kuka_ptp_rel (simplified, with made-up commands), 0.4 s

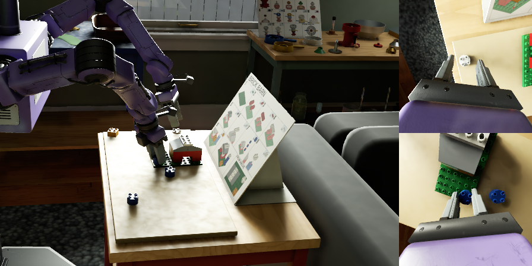R joints 117 22 45 110 77 42 35, 490 -44 45, 26 21 -94, 63 -78 0, 30. L joints 125 37 32 105 85 43 34, 559 217 61, 33 -7 -94, -23 -97 -1, 52. Torso joints 656. Base. Camera 444 -1608 837, 10 91 -41, 99 -8 7

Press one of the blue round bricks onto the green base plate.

R: PTP_REL {A1 -1.86, A2 -1.10, A3 -0.30, A4 -1.80, A5 0.18, A6 -0.19, A7 -0.53}
R: GRIP(17.7)
L: PTP_REL {A1 -0.33, A2 -0.11, A3 0.16, A4 -0.46, A5 0.33, A6 0.05, A7 -0.43}
